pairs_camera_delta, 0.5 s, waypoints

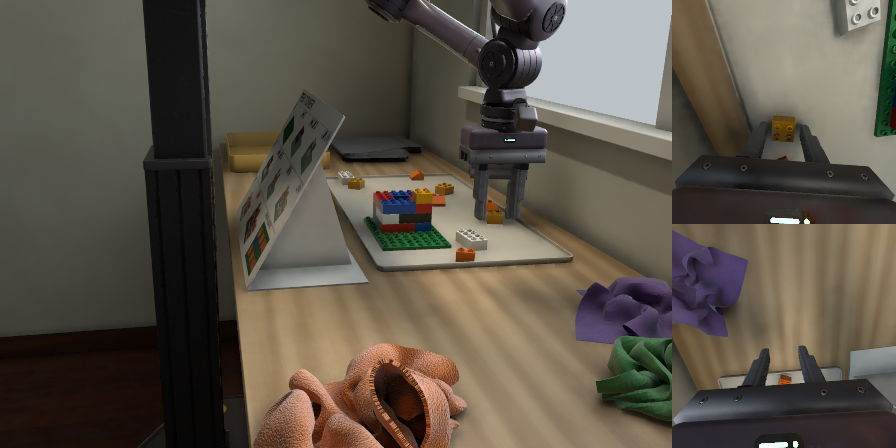R 234 -20 958, -1 96 29, -99 3 -14, 40. L 325 -25 1354, -1 96 29, -99 -4 11, 45. Base. Camera 394, 1 -96 -29

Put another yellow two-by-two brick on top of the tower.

R: position x=+0 y=+0 z=+0 rotation rx=-0.1 ry=-0.3 rz=-0.3 | L: position x=+0 y=+0 z=+0 rotation rx=+0.0 ry=+0.2 rz=-0.2 grip=-37 | base forward=+0 left=+0 turn_left=+0.0
